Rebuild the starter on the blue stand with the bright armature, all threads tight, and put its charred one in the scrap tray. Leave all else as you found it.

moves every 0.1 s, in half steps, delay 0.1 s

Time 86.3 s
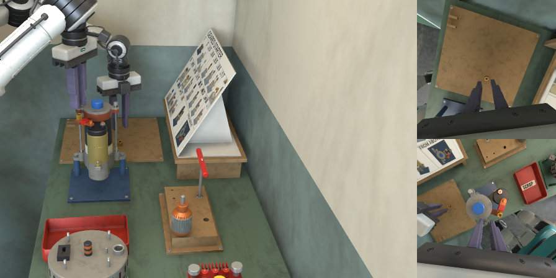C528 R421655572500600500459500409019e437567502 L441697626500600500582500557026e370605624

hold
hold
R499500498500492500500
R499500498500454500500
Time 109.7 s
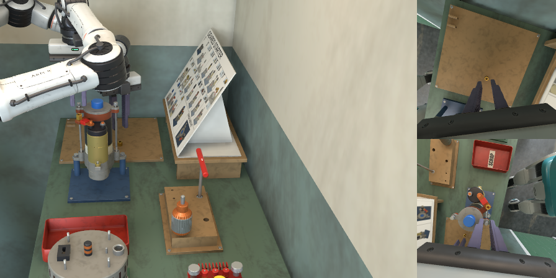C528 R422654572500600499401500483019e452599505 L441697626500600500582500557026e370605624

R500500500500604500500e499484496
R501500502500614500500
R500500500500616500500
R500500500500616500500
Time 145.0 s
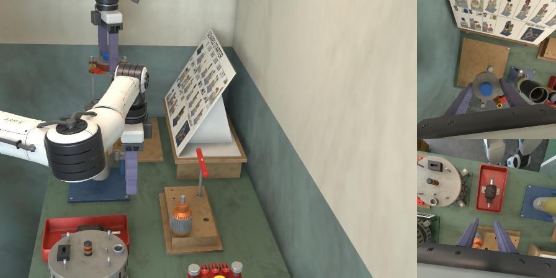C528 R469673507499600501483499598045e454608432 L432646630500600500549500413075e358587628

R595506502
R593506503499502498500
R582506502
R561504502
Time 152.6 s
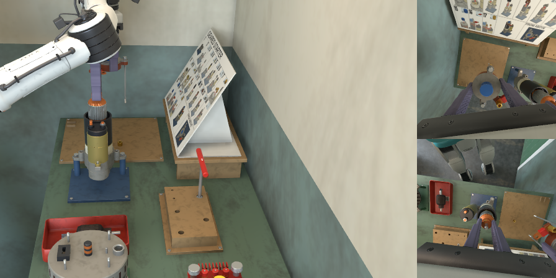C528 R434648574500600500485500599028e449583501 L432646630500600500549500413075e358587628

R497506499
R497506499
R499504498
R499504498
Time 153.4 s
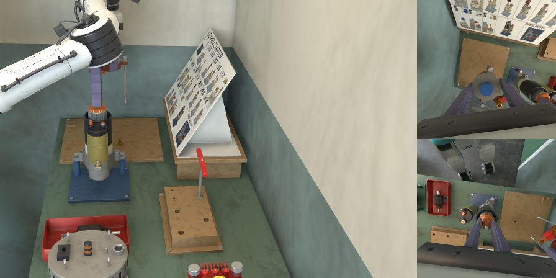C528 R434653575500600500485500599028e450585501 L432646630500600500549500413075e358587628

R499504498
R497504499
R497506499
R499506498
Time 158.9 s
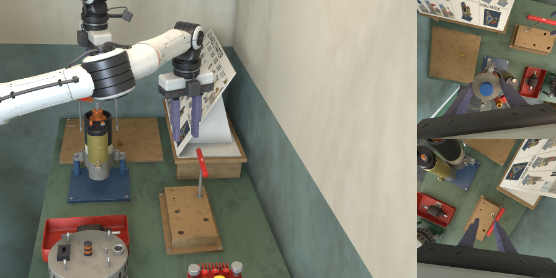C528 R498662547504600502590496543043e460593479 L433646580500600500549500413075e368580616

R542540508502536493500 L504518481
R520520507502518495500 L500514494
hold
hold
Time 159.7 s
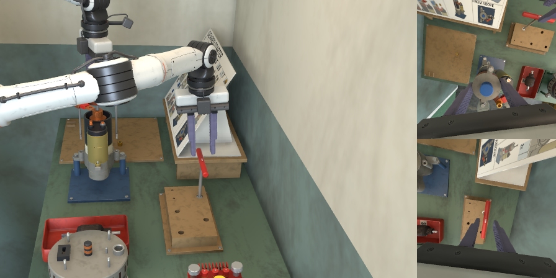C528 R507671548508600501598492516040e460599485 L434649575500600500549500413075e370581614

hold
hold
hold
R501502502
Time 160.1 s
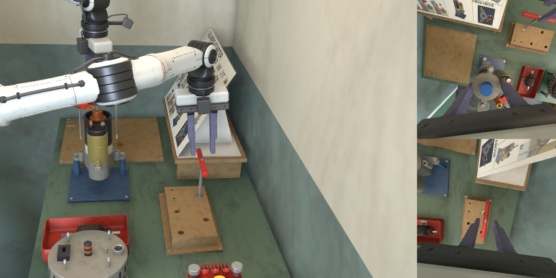C528 R507671548508600501598492516040e460599485 L434649575500600500549500413075e370581614

hold
hold
hold
hold
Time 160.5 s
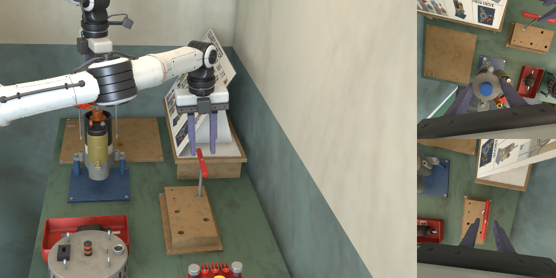C528 R507671548508600501598492516040e460599485 L434649575500600500549500413075e370581614

hold
L497500499
L497504499
L500506500
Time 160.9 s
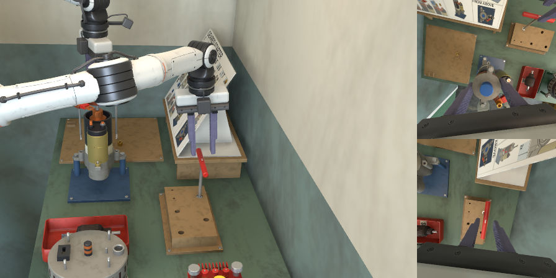C528 R507671548508600501598492516040e460599485 L434649575500600500549500413075e370581614

L500508500
L500508500
L500508500
L500508500
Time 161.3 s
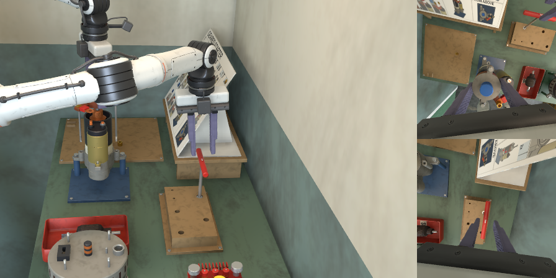C528 R507671548508600501598492516040e460599485 L434651575500600500549500413075e370582614

L500508500
L500508500
L499508498
L499508498
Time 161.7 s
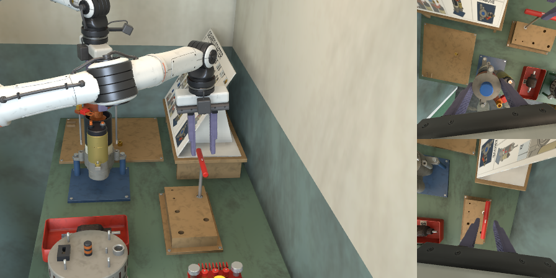C528 R507671548508600501598492516040e460599485 L434654575500600500549500413075e371583615

L500508500
L500508500
L498508501
L498508501
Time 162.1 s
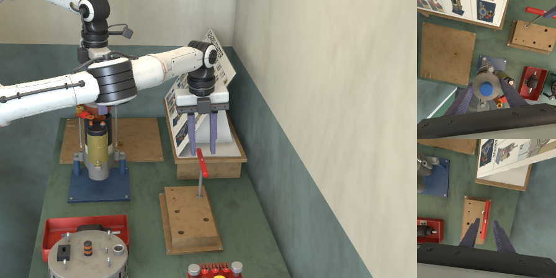C528 R507671548508600501598492516040e460599485 L434656575500600500549500413075e371584615

L500508500
L500508500
L500508500
L500508500
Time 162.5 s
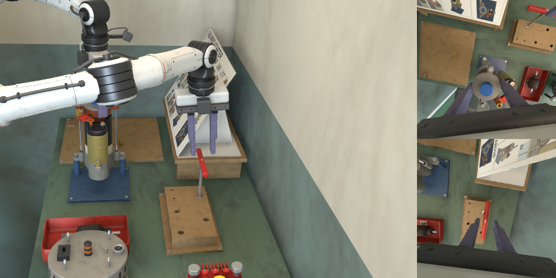C528 R507671548508600501598492516040e460599485 L434658575500600500549500413075e371585615

L499508498
L499508498
L500508500
L500508500
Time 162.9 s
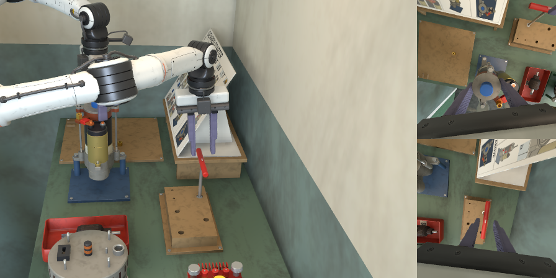C528 R507671548508600501598492516040e460599485 L434661575500600500549500413075e371586615

hold
R500500500
hold
hold
L500498500
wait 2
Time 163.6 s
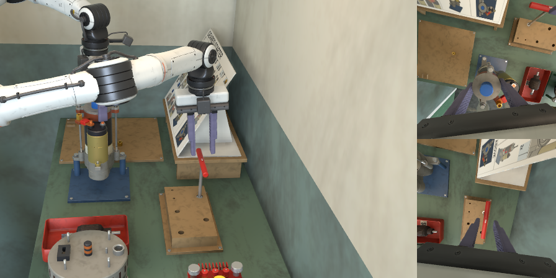C528 R507671548508600501598492516040e460599485 L434661575500600500549500413075e372586615

hold
L500500500500500500515
hold
hold
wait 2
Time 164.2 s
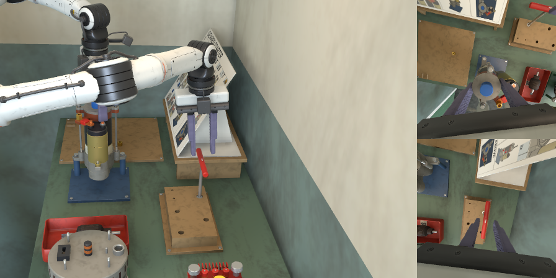C528 R507671548508600501598492516040e460599485 L434661575500600500549500413086e372586615

hold
L500496500
L500482500
L500462500500498500496
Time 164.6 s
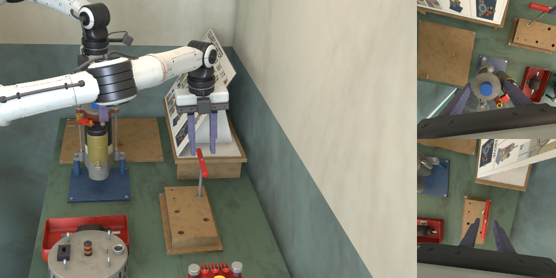C528 R507671548508600501598492516040e460599485 L434660575500600500549500413090e371586615

L502446499500490500500
L505442502500476500481
L514460503500446500500
L520484503500418500483
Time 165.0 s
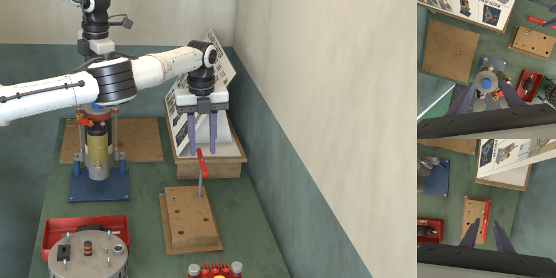C528 R507671548508600501598492516040e460599485 L435649575500600500561500421071e370581614

L525498503500406500500
L525502503500404500485
L523502504500404500500
L523502504500404500485
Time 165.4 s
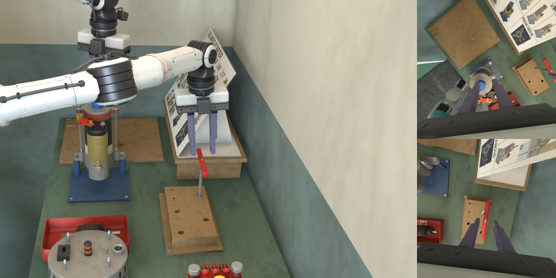C528 R507671548508600501598492516040e460599485 L440648576500600499598500480040e372578609

L523502504502406499500
L521502505502414499494e509486473
L516502502500434500500
L511500500500456500500
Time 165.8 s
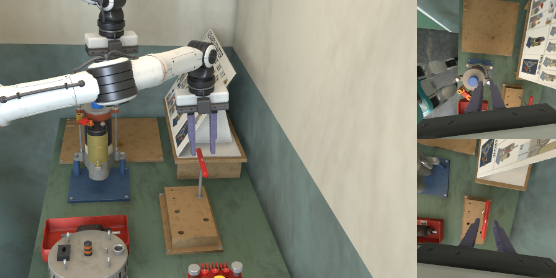C528 R507671548508600501598492516040e460599485 L445649577500600500589500545019e375576604

L505502502500478500500
hold
L500500500
hold
L499502498
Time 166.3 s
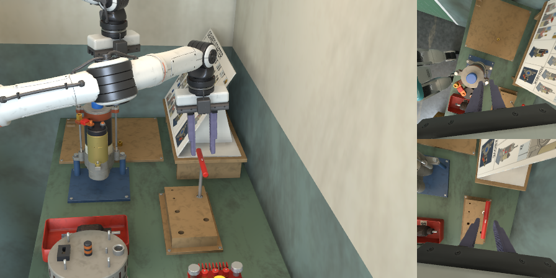C528 R507671548508600501598492516040e460599485 L446649577500600500582500557019e375576602

L501510497500502500500
L502518499500504500500
L502522499
L500520500
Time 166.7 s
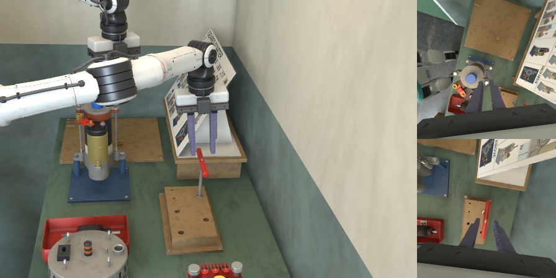C528 R507671548508600501598492516040e460599485 L446651576500600500583500556019e376577602

hold
L500502500500500500481
hold
hold
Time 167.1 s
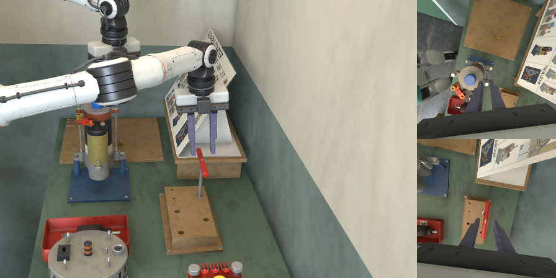C528 R507671548508600501598492516040e460599485 L446653576500600500583500556019e376578603

hold
hold
hold
L499500498500510500500
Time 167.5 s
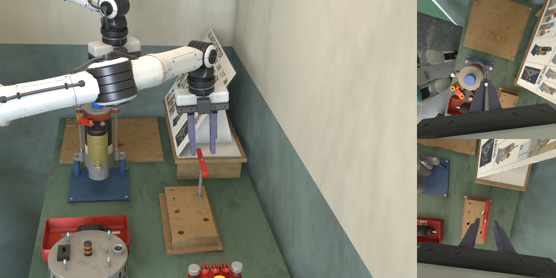C528 R507671548508600501598492516040e460599485 L446653576500600500583500556009e376578603

L499502498500550500500
L499504498500590500500
L500504500500608500500
L500504500500610500500
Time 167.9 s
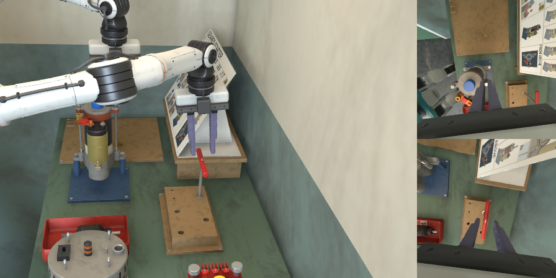C528 R507671548508600501598492516040e460599485 L446653576500600500599500513009e377580604

L500504500500610500500
L502504499500610500500
L502504499500610500500
L502504499498610501500
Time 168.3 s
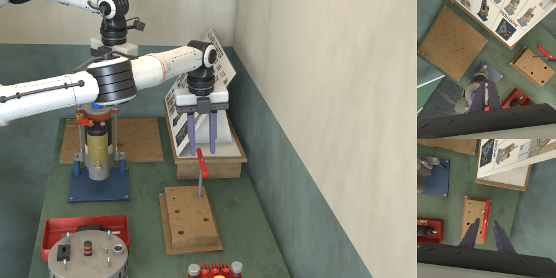C528 R507671548508600501598492516040e460599485 L446653576500600500576500435009e377584607

L502504499498610501500
L504504499500610500500
L503504497499610498500
L503504497497610499500e503508503
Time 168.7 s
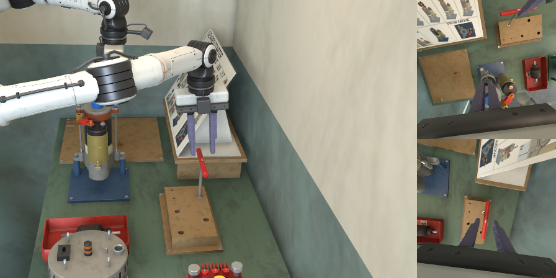C528 R507671548508600501598492516040e460599485 L446653577500600501504501400009e378588608

L503504497498612501500
L503504497500612500500
L503504497498610501500
L502504495498610501500
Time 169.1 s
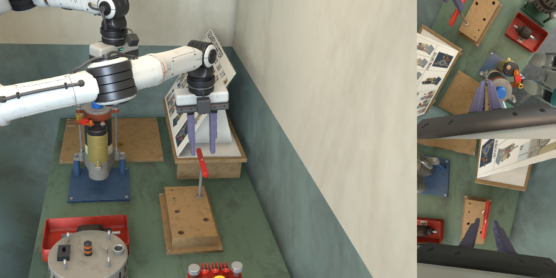C528 R507671548508600501598492516040e460599485 L446654577500600501429500430009e378590609

L502504495497610499500
L502504495498610501500
L502504495498610501500
L500504494498612501500
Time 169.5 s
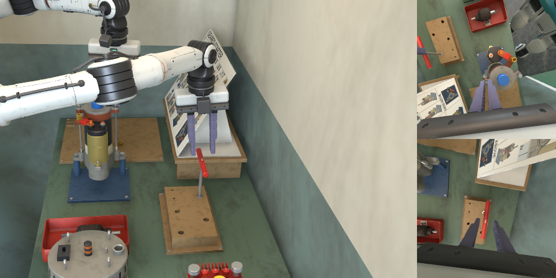C528 R507671548508600501598492516040e460599485 L446654577500600501400500505009e379593610

L500504494498612501500
L500504494498610501500
L500504494498610501500
L498504494498610501500
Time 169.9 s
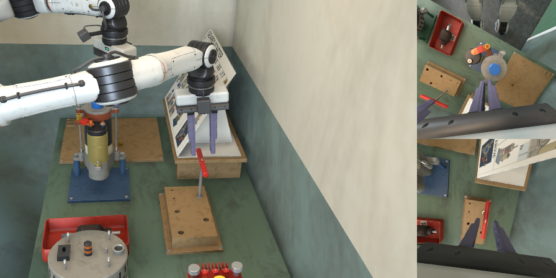C528 R507671548508600501598492516040e460599485 L446654577501600501437500577009e380595610

L499504496498610501500
L499502496499600503500
L499498496501560502500
L499494496500522500500
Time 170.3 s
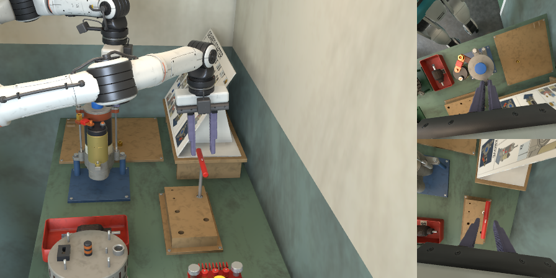C528 R507671548508600501598492516040e460599485 L446654577500600500506500600009e380598610

hold
hold
L499496496
L499500496500498500510
hold
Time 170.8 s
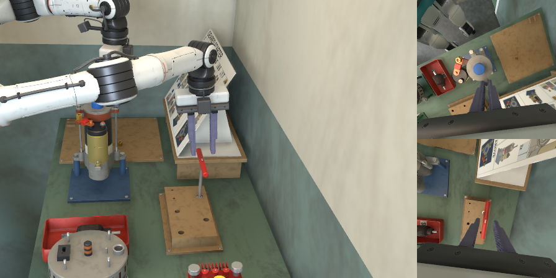C528 R507671548508600501598492516040e460599485 L446654577500600500510500599009e380598610

L499500496498500501500
hold
hold
hold
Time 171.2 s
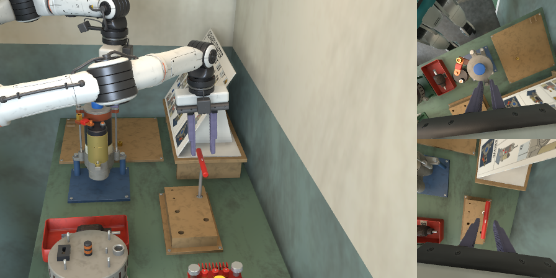C528 R507671548508600501598492516040e460599485 L446654576500600500511500599019e380598610

L501500502500492500500
L501500502500450500500e499490498
L500500500500408500500
L500500500500390500500
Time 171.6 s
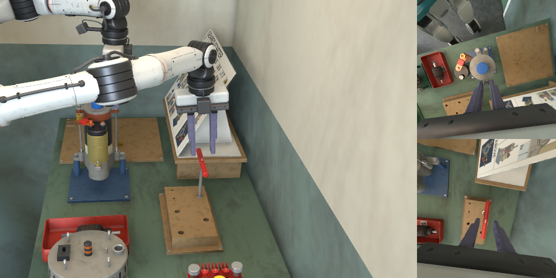C528 R507671548508600501598492516040e460599485 L446654576500600500485500599019e380597610

L500500500500386500500
L500500500500384500500
L500500500500384500500
L500500500500384500500
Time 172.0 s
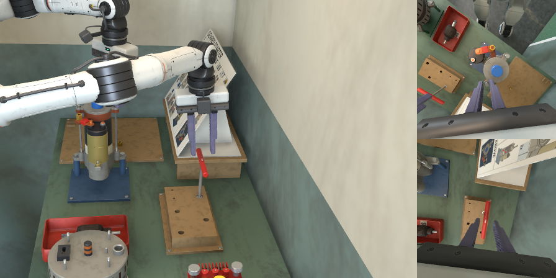C528 R507671548508600501598492516040e460599485 L446654576500600500415500553019e380595610

L500500500500384500500e497484497
L500500500500386500500
L500498500500386500500
L500500500500384500500
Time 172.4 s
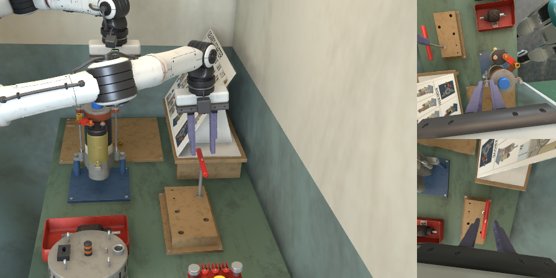C528 R507671548508600501598492516040e460599485 L446654576500600500405500469019e379592609

L500500500500384500500
L500500500500384500500
L500500500499386498500
L500500500500386500500e494480496
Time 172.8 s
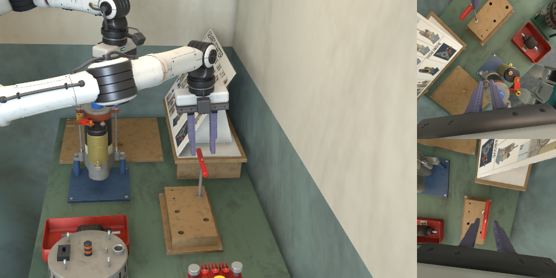C528 R507671548508600501598492516040e460599485 L446654576500600500463500407019e379590609

L500500500500384500500
L500500500500384500500
L500500500500386500500
L500500500500386500500
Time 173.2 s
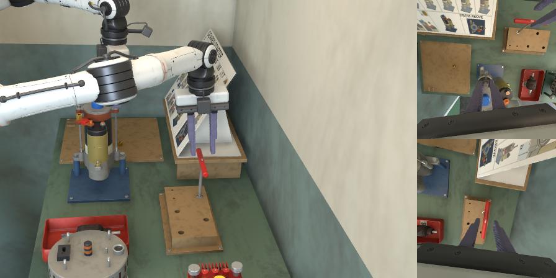C528 R507671548508600501598492516040e460599485 L446654576500600500547500412019e378586608

L500500500500384500500
L500500500500384500500
L500500500500384500500
L500500500500386500500
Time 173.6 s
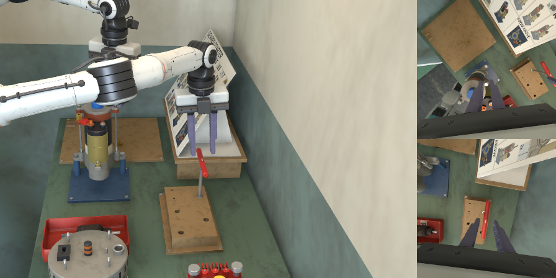C528 R507671548508600501598492516040e460599485 L446654576500600500598500480019e377583606

L498500501501394502481e496478484
L500500500500434500500
L500498500500476500500
hold
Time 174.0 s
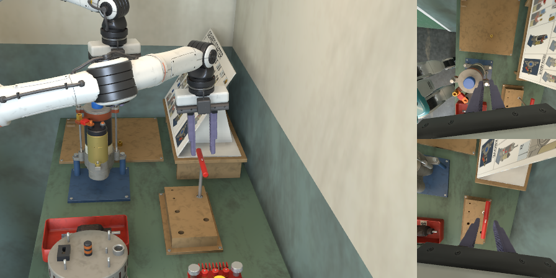C528 R507671548508600501598492516040e460599485 L446654576501600500591500541009e376579604

hold
hold
L500500500500508500500
L500500500500546500500
L500500500500586500500
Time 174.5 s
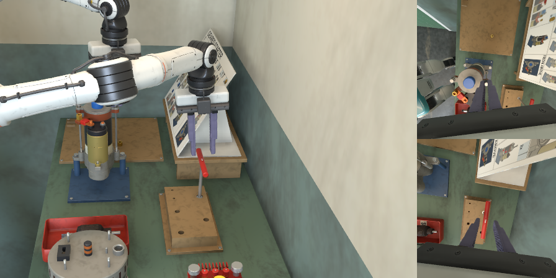C528 R507671548508600501598492516040e460599485 L446654576500600500592500539009e376579604

L500500500500606500500
L500500500500608500500
L500500500500608500500
L502500499500610500500
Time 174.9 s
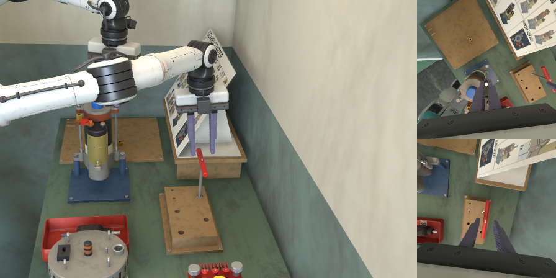C528 R507671548508600501598492516040e460599485 L446654576500600500595500468009e377583606

L502500499500610500500
L502500499499608498500
L504500499499608498500
L504500499500610500500
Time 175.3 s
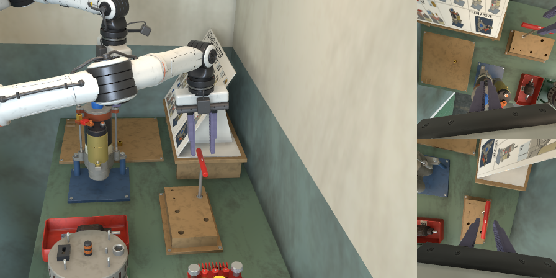C528 R507671548508600501598492516040e460599485 L446654577500600500541500409009e378587608

L504500499498610501500
L505500496497610499500e501506502
L505500496497610499500
L505500496499610498500
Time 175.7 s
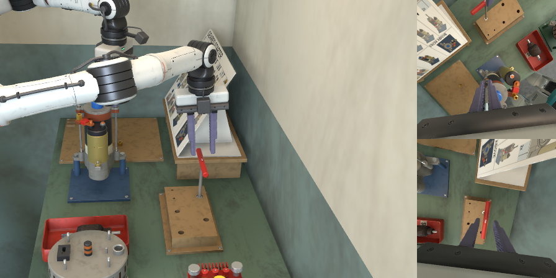C528 R507671548508600501598492516040e460599485 L446654577499600500460500408009e378589609

L504500494497608499500
L502500495497608499500
L502500493497610499500
L502500493498610501500
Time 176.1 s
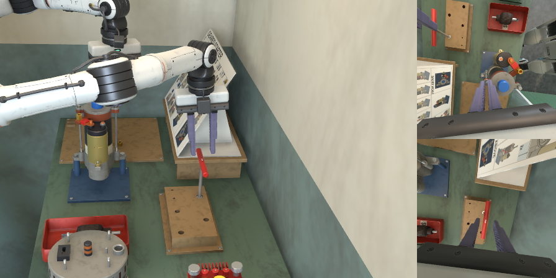C528 R507671548508600501598492516040e460599485 L446654577500600500406500467009e379592610

L502500493498610501500
L502500493498610501500
L500500494498610501500
L500500494498610501500
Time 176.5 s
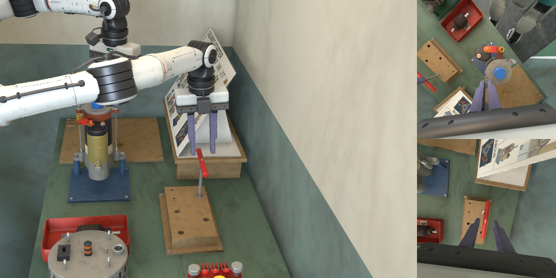C528 R507671548508600501598492516040e460599485 L446654577500600501412500547009e380595610

L498500494498610501500
L498500494498610501500
L498500494498610501500
L498500494500602500500
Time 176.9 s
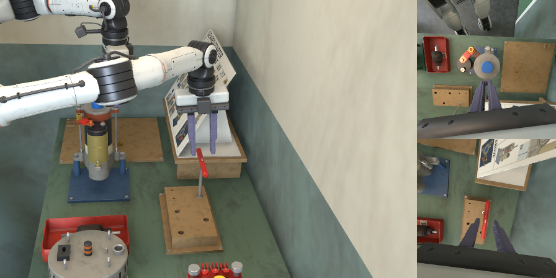C528 R507671548508600501598492516040e460599485 L447654577501600500475500597009e380597610

L497500497500564500500
hold
hold
hold
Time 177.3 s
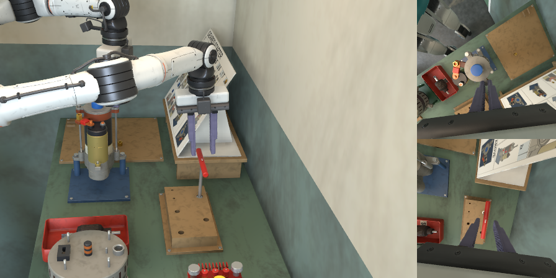C528 R507671548508600501598492516040e460599485 L447654577501600500524500597009e380598611

L497500497499500503510
hold
hold
hold
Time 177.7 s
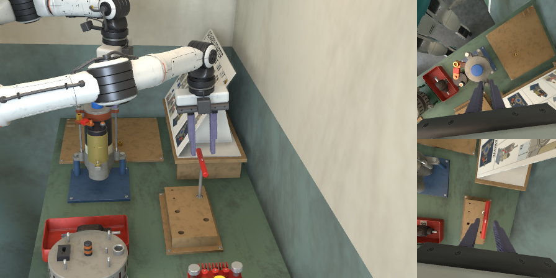C528 R507671548508600501598492516040e460599485 L446654576500600500524500597019e380598610

L500500500500474500500
L500500500500428500500e499486498
L500500500500396500500
L500498500500386500500
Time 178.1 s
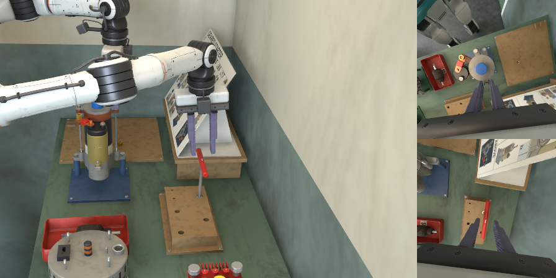C528 R507671548508600501598492516040e460599485 L446654576500600500489500599019e380597610

L500500500501384502500
L500500500500384500500
L499500498500384500500
L500500500500384500500
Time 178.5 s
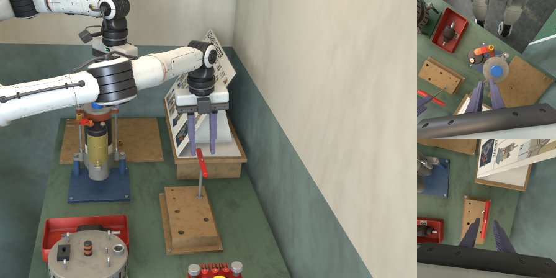C528 R507671548508600501598492516040e460599485 L446654576500600500417500555019e380595610

L500500500500386500500
L500500500500386500500
L500500500500384500500
L500498500500384500500e498482494
